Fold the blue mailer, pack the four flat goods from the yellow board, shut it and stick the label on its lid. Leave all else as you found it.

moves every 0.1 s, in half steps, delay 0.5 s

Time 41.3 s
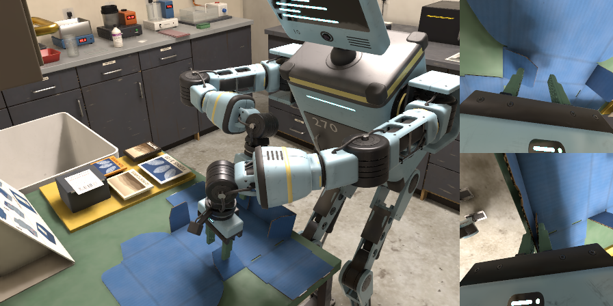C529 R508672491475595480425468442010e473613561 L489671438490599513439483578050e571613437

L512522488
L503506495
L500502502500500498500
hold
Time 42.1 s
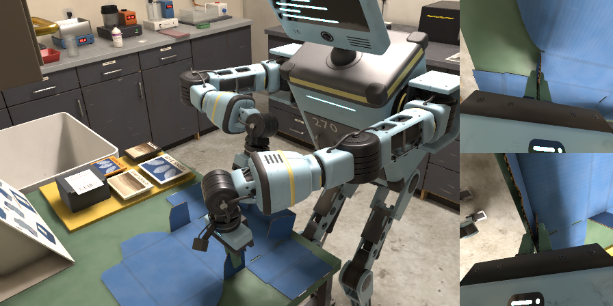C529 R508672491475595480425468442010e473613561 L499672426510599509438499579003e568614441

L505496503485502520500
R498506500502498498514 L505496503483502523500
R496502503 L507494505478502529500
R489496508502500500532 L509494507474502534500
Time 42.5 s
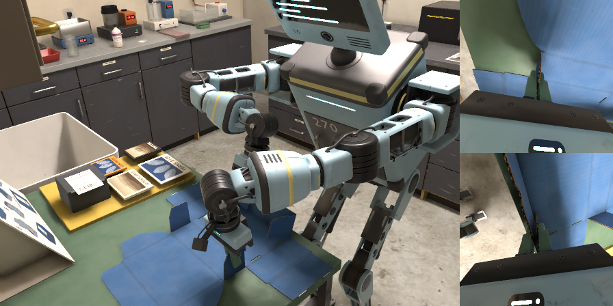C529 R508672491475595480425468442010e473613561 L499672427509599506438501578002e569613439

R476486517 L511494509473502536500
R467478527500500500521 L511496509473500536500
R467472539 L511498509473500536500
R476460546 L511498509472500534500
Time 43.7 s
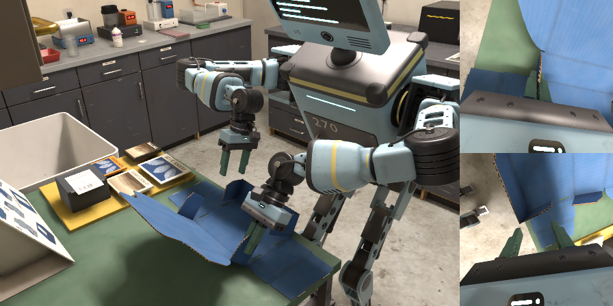C529 R499658503478596484419473448059e469606577 L505669432450577461439500579002e597602418

R442498447514576486500e523494436
R446510449515570492500
R449512453516562496500
R454516458516556496491
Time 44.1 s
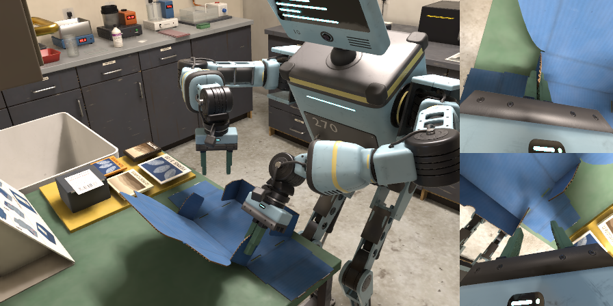C529 R488651493497600502400497500056e471604568 L505669432450577461439500579002e597603418

R463524465512550498500
R472532474510540499491
R486542488506522499500
R500550500502508502490
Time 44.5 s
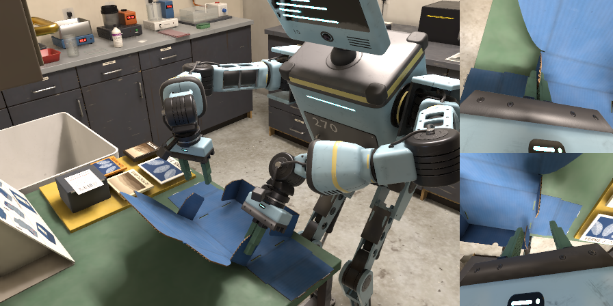C529 R475651481513598512418504556053e478604550 L505669432450577461439500579002e597603418

R507554507
R509552507500500502475
R507534505
R502512502
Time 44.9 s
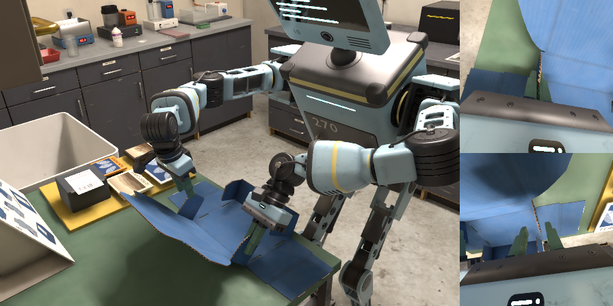C529 R469657475520597515438501578035e485608539 L505669432450577461439500579002e597603418

hold
hold
hold
L498502498498500500528
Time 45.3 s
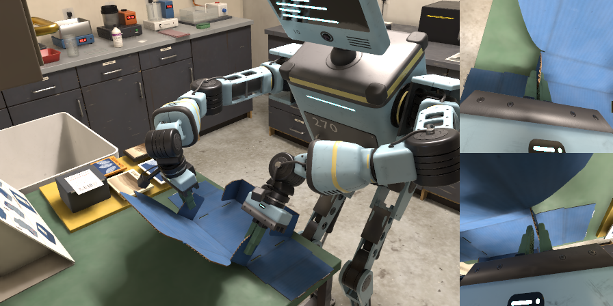C529 R471667476519597515438500579004e483613541 L505669432450577461439500579002e597603418

hold
hold
hold
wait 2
R502504502497498506500e490492517 L505498503500500500509
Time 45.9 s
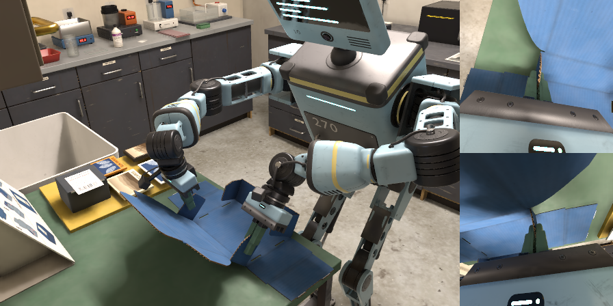C529 R471667476519597515439500579002e482613542 L505669432450577461439500579006e597603418

R505506505488498518500 L514494510502500500500
R509506509480498527500 L521490517502500500515
R512508511476498532500 L523488521
R512510511474500534500 L527490520502502498509
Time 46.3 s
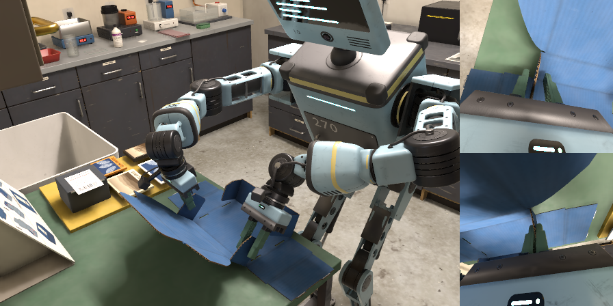C529 R471667476520597515439500579002e483614542 L505669431450577460439501579030e597603418

R512510511474500534500e477484556 L527490520e510484497
R512512511476498534500 L525492521502500498500
R514512510476498534500 L525498521498500500500
R514514510477500536500 L525508519497500505500
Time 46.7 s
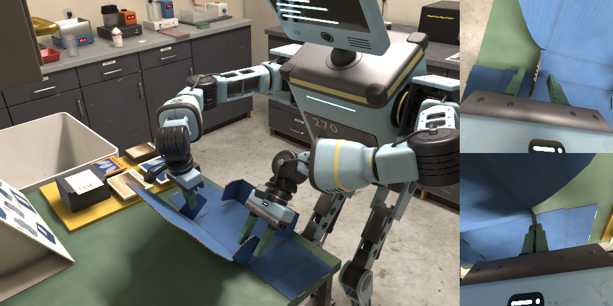C529 R472667477509599507438500579003e478611550 L507668434450577461439500579048e599602418

R513514508476500534500 L523518517493500509500
R511514509478498531500 L518522514491500511492
R507510505487498520500 L509528507493500507500
L500530498498500502486
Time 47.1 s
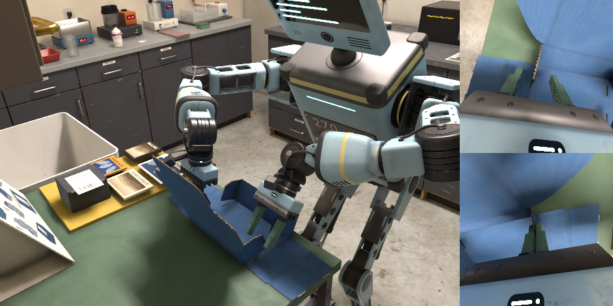C529 R475668479480597484439500579002e472608565 L514665439450578462439500579057e602600417

L492524489e496508501
L488518484500500500488
L486520484
L484522484498500500486
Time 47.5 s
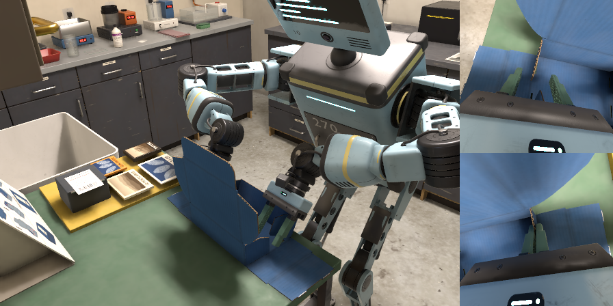C529 R477670481460586469439500579002e470610569 L518668442446573459439500580051e602603416

L482522484
L484524486498500500487
L491518491
hold
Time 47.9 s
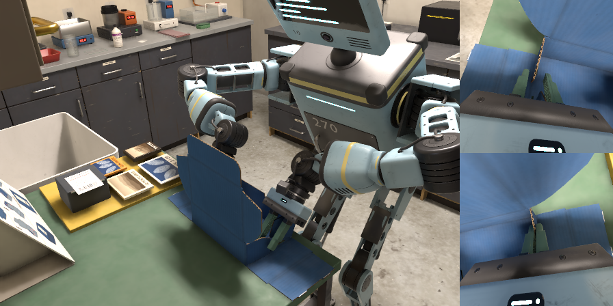C529 R478670481458585468439500579002e470610569 L517672441445572458439500580026e601605416

hold
hold
hold
R500504500502498502515
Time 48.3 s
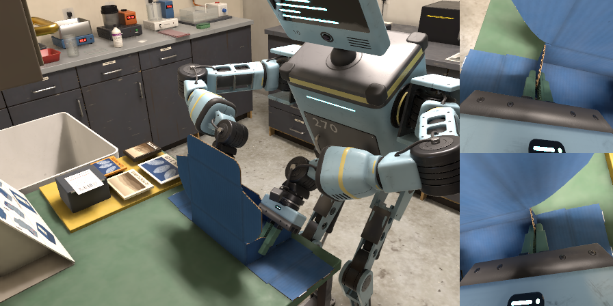C529 R478670481458585467439500579002e470610569 L513675437445573459440500580003e600607416

hold
hold
R498500498500500500500
R498500498500500500518
hold
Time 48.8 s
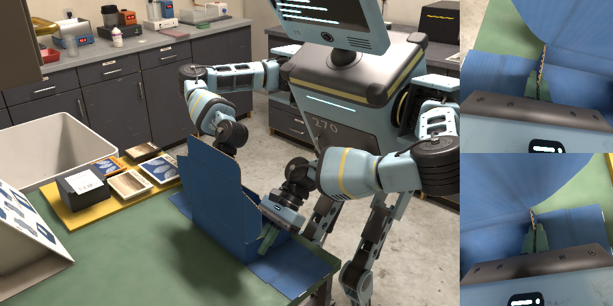C529 R478670481458585468439500579004e470610569 L513675437445573459440500580003e600607416

R498502498
hold
R508488503501500496505 L497512496
R524460515506500487500e501468508 L497510496498500502500
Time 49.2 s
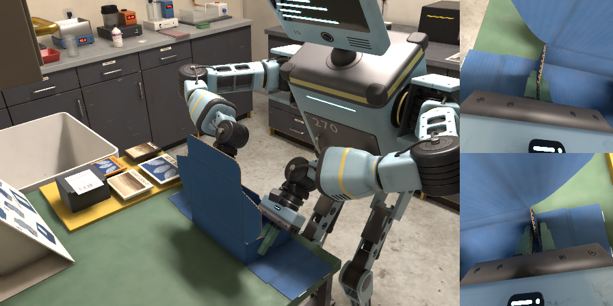C529 R478671482457585468438499579024e470610569 L513675437445573459440500580002e600607416

R534440524511500480503 L499508496499500504500
R532436526511498476500 L499506496501500504500
R513444535506496471490 L499504496503500506500
R482446545499494464500 L499504496505500507500
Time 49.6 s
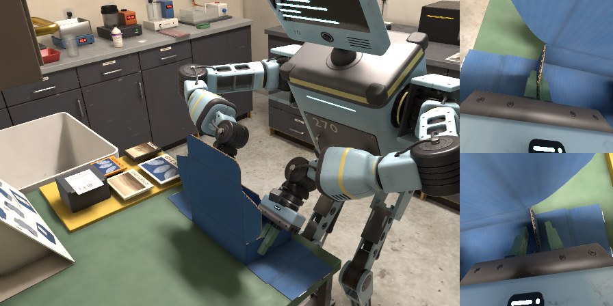C529 R478671482458585468438499579040e470610569 L513675437445573459440500580003e600607416

R457454554494492456483 L499502496505500509500
R446460560491490453500 L500502498505500509500
R441472567490490455490 L499504496507500509500
R441492571489494461500 L499504496507500509500
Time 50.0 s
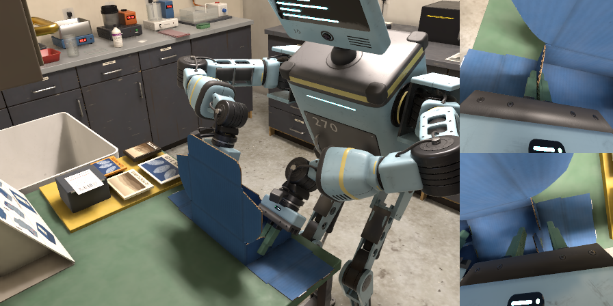C529 R484658487471592473437503578043e470603572 L513675437445573460440498580002e601606416

R441510573487498463489e509530581 L499502496505500509500
R443520572487500467500e512528573 L500502498505500507500e512506496
R454534561488500473500e511528553 L500502498505500507500
R471552538492500483500 L500502498
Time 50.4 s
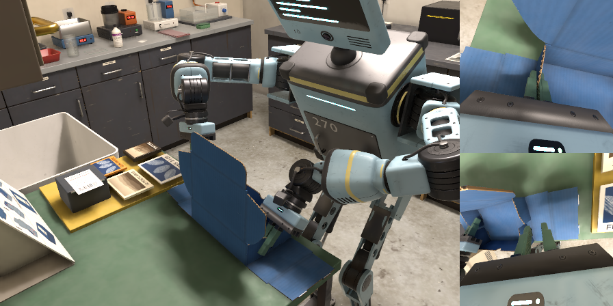C529 R475648499503595468437527573014e468605591 L513675437442572463440491579003e604608415

R486570518492500489500
R497574505493500493500
R498560502
R500530500
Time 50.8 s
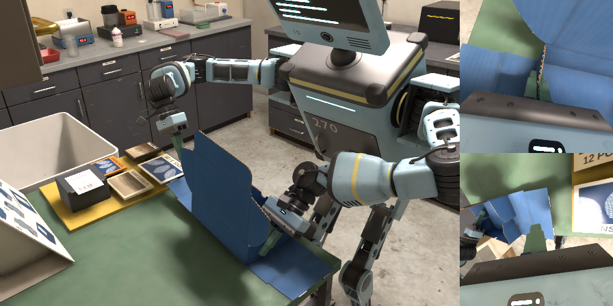C529 R463650515528587459446549568000e470611609 L513675437439572467440485578003e607609414

hold
hold
hold
R510508486
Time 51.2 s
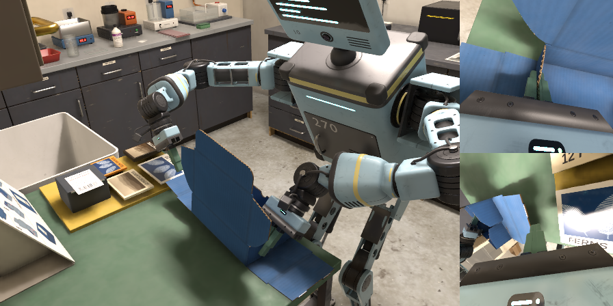C529 R460665518535582455450557565000e472618614 L513675437438572468440483578003e608609413

R521514475
R522510473 L500504498496500501500
R518500473 L500504500494500497500
R520484471 L498504502489500495500
R526470466502500502500e493482477 L493504507487502494500
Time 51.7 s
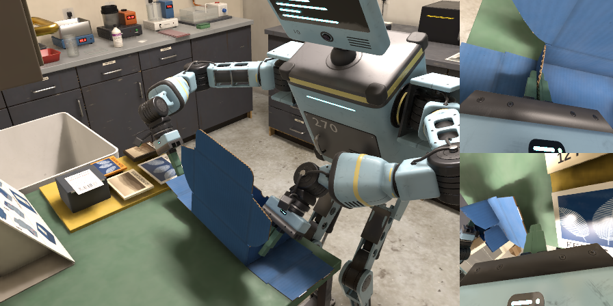C529 R460667518535582455450557565000e472619614 L513675437438572468440483578003e608609413

R528466466505500503500 L495504507487502494500
R527468464507500505500 L495504505489502495500
R527472462507500505500 L497504505494502497500
R529474460507500505510 L497504505496502499500
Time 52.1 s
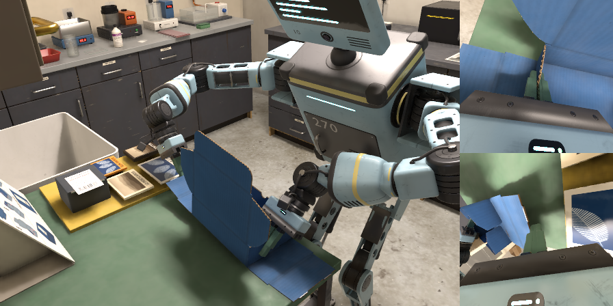C529 R464668513535582455450557565000e471620611 L514675436440572466439487578003e607609414

R529480460505500503507
R525486464500500500523 L497504505498502500500
R517496475498500498500
R508506487495500497539
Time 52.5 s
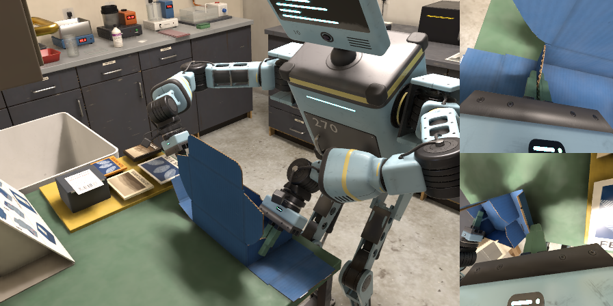C529 R469662507533584458449554567000e469617605 L513675436444572459439498579003e602607416

R503512494494500497500
R503516494494500497530
R508520487495500497500
R513520480495500495500e499506490
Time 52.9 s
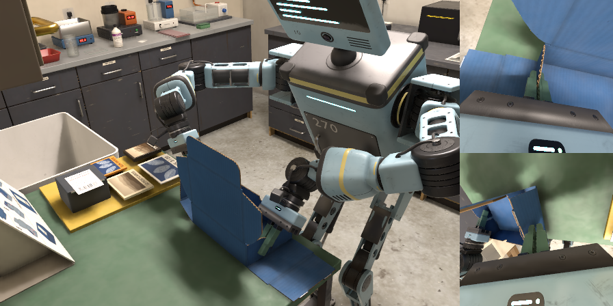C529 R475657499531587460447550569008e468614597 L513675437445572458439500579003e601607416

R518518473 Le494500503
R522514469498500498491
R525508464502500502500
R527506462507500507489
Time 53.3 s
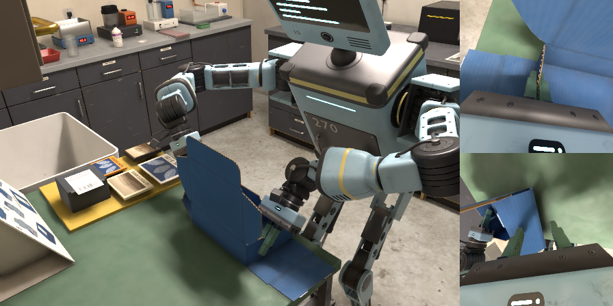C529 R477659497533584457448554566061e468616597 L513675437445572458439500579003e600607416

R525508462514502514500
R522512469521502519503
R515516478522502529500
R507518489521502537500
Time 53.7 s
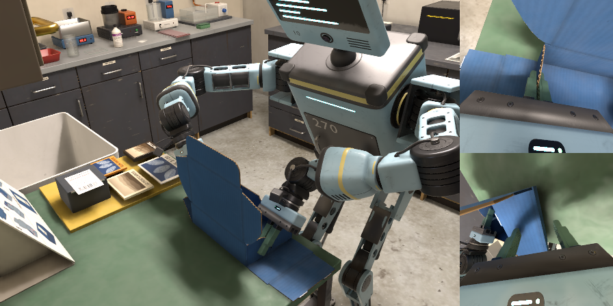C529 R482662491535582455450557565059e468618591 L513675437445572458439500579003e600606416

R501516496522504541500e512456444
R500514498520506544497
R498516500516506546500
R496520503514508544500
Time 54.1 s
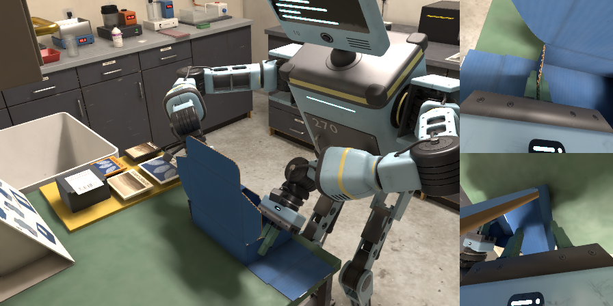C529 R486664484527589463445546570058e468615582 L513675437445572458439500579003e600606416

R495520505510510545500
R493518505504510546493
R491518507496508547500
R491520507490508544493e514496468
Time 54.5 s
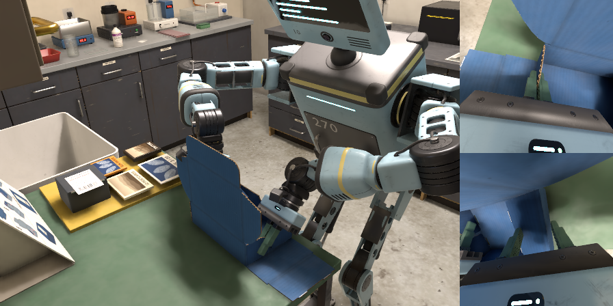C529 R487667482493597478438513577055e471604567 L513675437445572458439500579003e600606417

R493518507494506527500
R499516504499502508487
R499514504500500498500
R500512502495496495490
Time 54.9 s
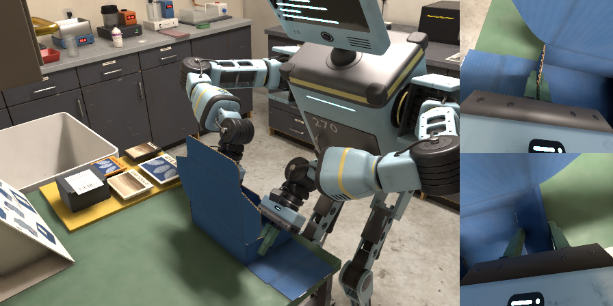C529 R486670483463592484443491581048e474602560 L513675437445572458439500579003e600606417

R499510504493494493490
R499510504493492491490
R497508506493492491490
R495506507493492491490
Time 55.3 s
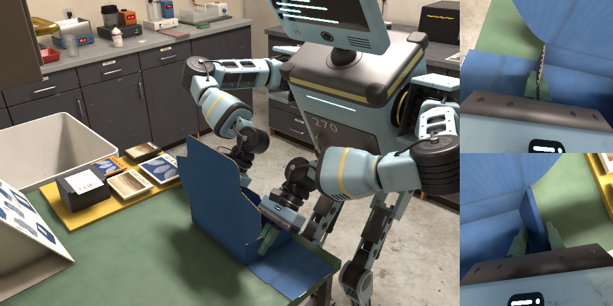C529 R484672485444581482449483584036e476601556 L513675437445572458439500579003e600606417

R497504506495496493490
R497502505499498496490
R496502503502498498492
R496504503504500499492
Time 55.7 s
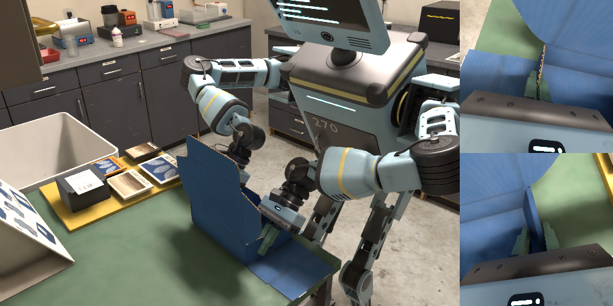C529 R484671485449582473444492582027e474601561 L513675437445572458439500579003e600606417

R498504502504502501493
R498504502504502501493
R498504502504500501494
hold
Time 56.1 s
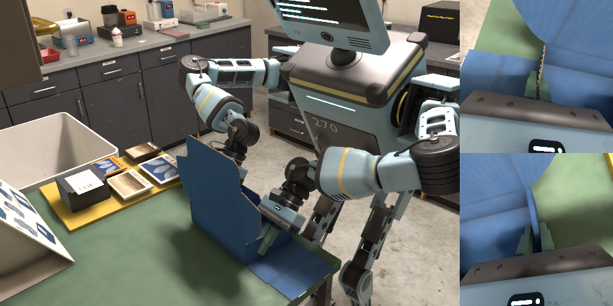C529 R484671485455582466440500580015e472603567 L513675437445572458439500579003e600606417

hold
R500506498508502499513
R500508498510504499500
R500512500510504499500
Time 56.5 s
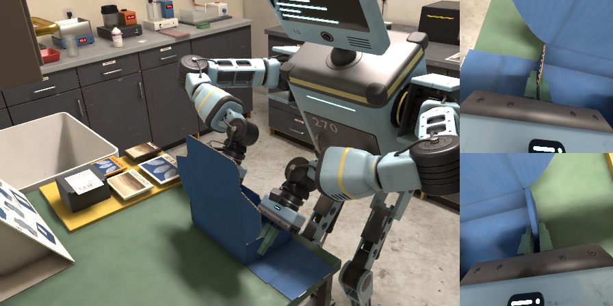C529 R484671486455582465440501580012e471603568 L513675437445572458439500579003e600606417

R498518502512504498496e505498481
R498518502510502497500
R496514503506502497500
R494512503504502497490
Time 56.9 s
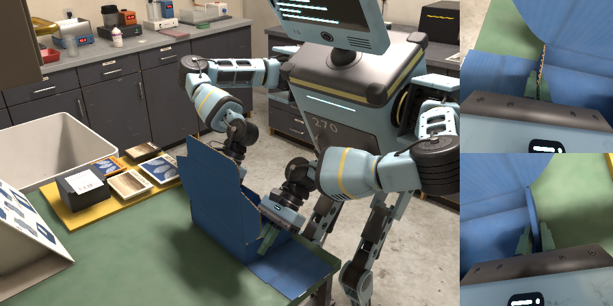C529 R484672486455583467440499580024e472603567 L513675437445572458439500580003e600606417

R496512503504500499490
R496512503504500499491
R498510500502500500491
R498508500498498498492
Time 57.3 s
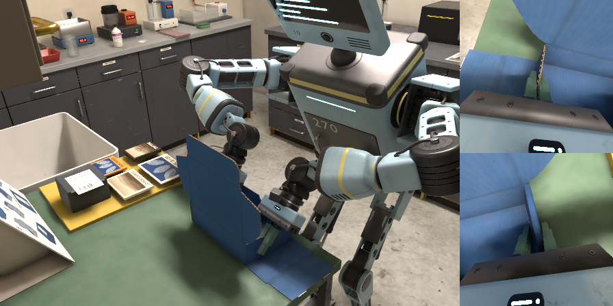C529 R484674485456586473441495581022e473602564 L513675437445572458439500580003e600606417

R500508498498496498494
R500506498498498498495
R500504500498500500495
R500504500500500500495
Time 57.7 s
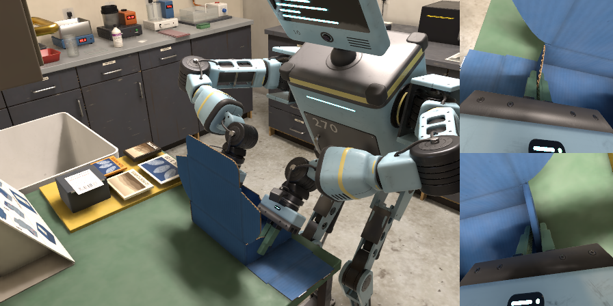C529 R484674486457586472441496581014e472603566 L513675437445572458439500579003e600606416

hold
hold
hold
hold
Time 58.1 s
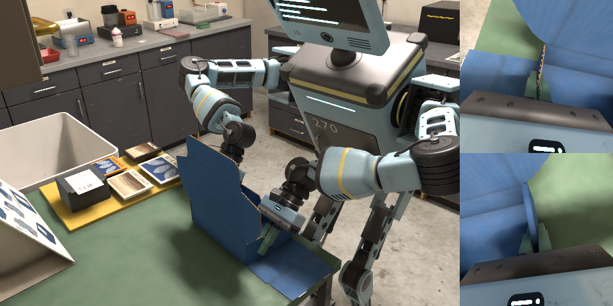C529 R484674486459586469439500579009e471604568 L513675437445572458439500579003e600606416

R500496500498504516507
R498490500496510531500
R496492501497514537507
R498498500500516532507e519494447
R496506499501514522507
R495514497502508512507
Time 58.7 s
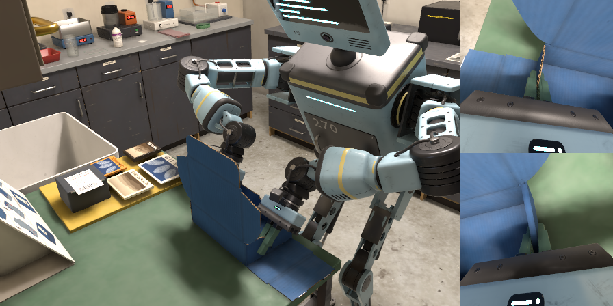C529 R484674486459586469439499579009e471604568 L513675437445572458439500579003e600606416

R494524499503504506507
R494530497
R494534497503504504507
R494536497
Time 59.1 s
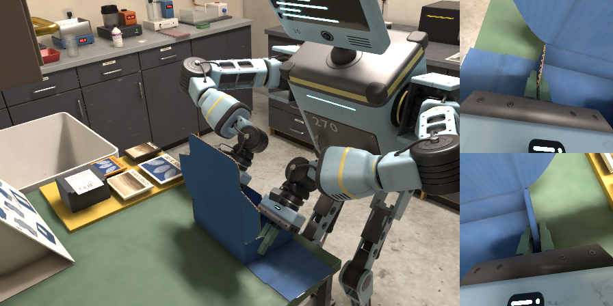C529 R484673487441575471446489584016e474603561 L513674437444571458440500580003e600606417

R493532495501504504507
hold
hold
R491532495
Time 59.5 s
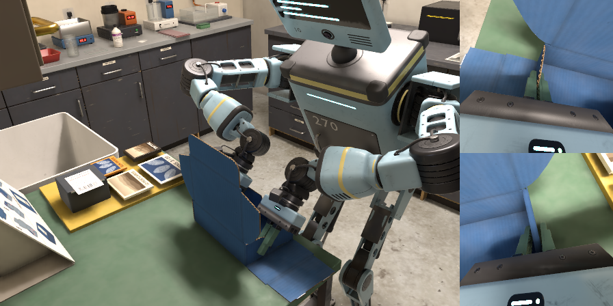C529 R483674486439574472447488584018e474603559 L513675437445572458439500580003e600606417

R489536493
hold
hold
R493520495497506506510
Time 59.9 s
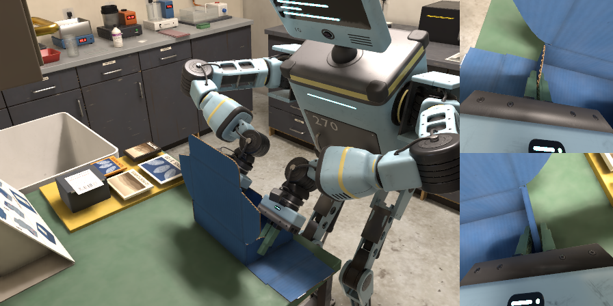C529 R484675486440575473447488584019e474604559 L513675437445572458439500579003e600606417

R497506494495506505495
R499500492488496498488
R503498490482484488474 L498506500500502500528
R501500494486486490500
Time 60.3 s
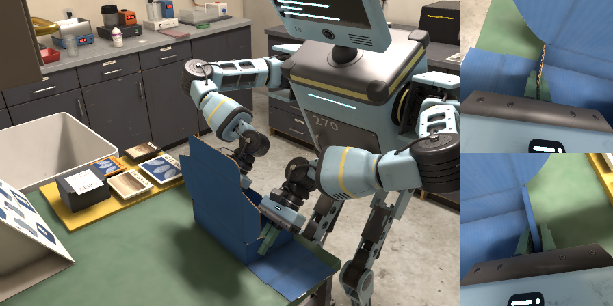C529 R484675486440576473447488584019e474604559 L513675437445572458439500579003e600606417

R497500496494496499500
R500500498
L504498499500500498506
L513472506510502486500
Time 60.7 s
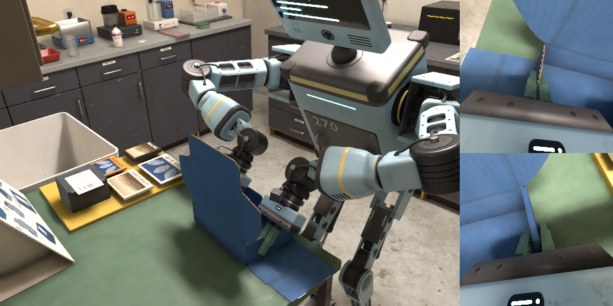C529 R484674486445577468445495583015e473605561 L513675437445572458439500579004e600606417

R498502500498502500500 L524442515521504475506
L529426518526504468500
R500504500498500498500 L530426516530506468494e527442502
R500504500495500497500 L533432493537508473500
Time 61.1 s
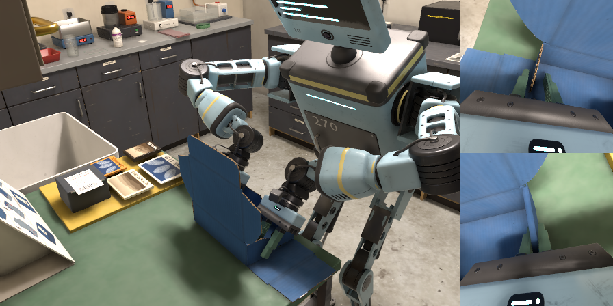C529 R484674485449577462441500581009e472606566 L513675437445573458440500580036e600606417

R498504502494500497500 L537440465542510482487
R500504500491500495500e496502515 L542446442547512489500
R500504500489500495500 L544454427550510493489
R498504502489500495500 L550474420548508497500
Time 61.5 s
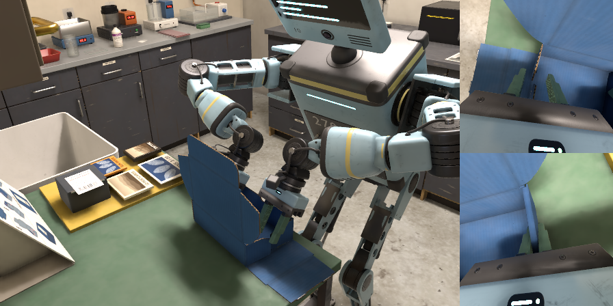C529 R484674485449577462442501581009e472606566 L518663440460587472441499581042e604597417

R498504502489500495500 L553494418543506502494
R498504502489500495500 L557512417539502503500e553538491
R500504500491498495500 L554524424535500503495e540534495
R500504500494500497500 L539542446527500504500
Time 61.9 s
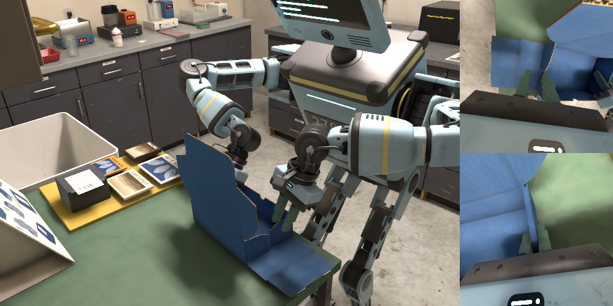C529 R484674485452577458442508581009e471606569 L528649430471595509447476582013e621596412

L524560466517500504500
R500504500496500501500 L510574484510502503500
L503576495506500503500
L500550500
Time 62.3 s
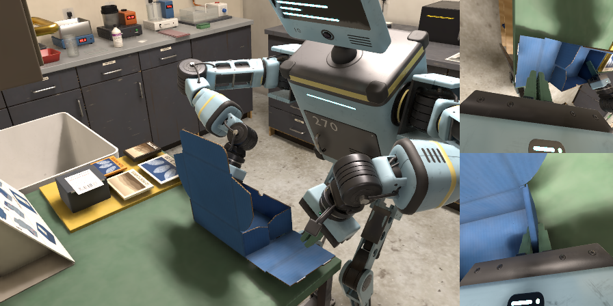C529 R484674486455576454442515580009e470607573 L539649414469589535450454573000e630602410

hold
L500500500500500500500
hold
L498502502
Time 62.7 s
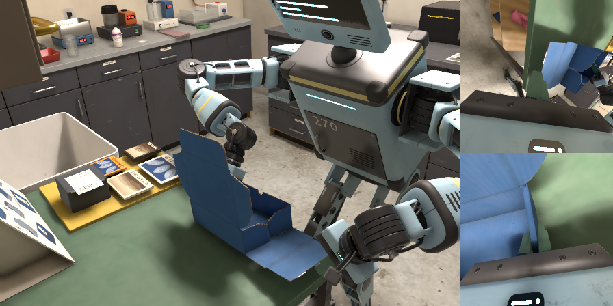C529 R484674486456576452442517580009e469608574 L543663408467582546452443567000e633611410

L490508514
L481514525e488500500
R500504500503500504500 L480508527e488496500
R500504500505500505500 L481498525e492494501
R500504498509500509500 L480482527498500500500
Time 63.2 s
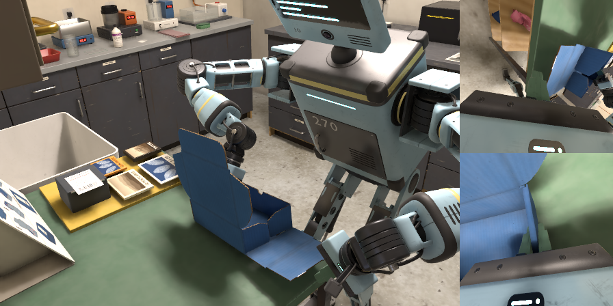C529 R484674486456576452442517580009e469608575 L543667408466582547452443566000e633614410

R503504494512500511500 L476472534498502498500
R503504494510500511500 L475468536495502497500
R503504495507500507500 L473470536493500495500
R501504496505500505500 L471472538493500495500
